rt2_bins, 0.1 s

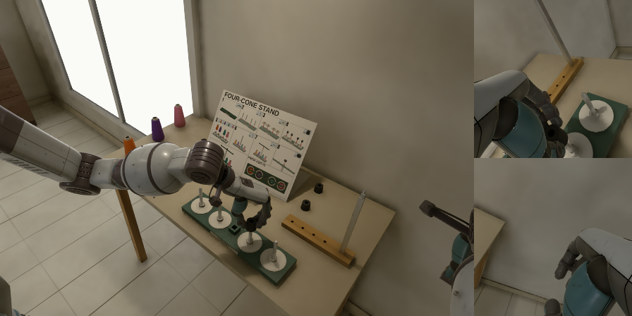R 776 -497 243, -1 -1 -100, 100 0 -1, 20, tips 24 30 133, 25 87 135, 9 54 93. L 587 -74 120, 0 -3 -100, -93 36 -1, 20, tips 21 -36 153, 34 -77 155, 9 -76 154. Base. Camera 204 -492 789, 49 62 -61, 79 -61 1

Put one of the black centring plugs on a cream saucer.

0 128 128 128 128 128 128 211 128 128 128 128 128 128 128 128 128 128 128 117 128 128 128 243 128 128 128 128 128 128 128 128 128 128 128 128
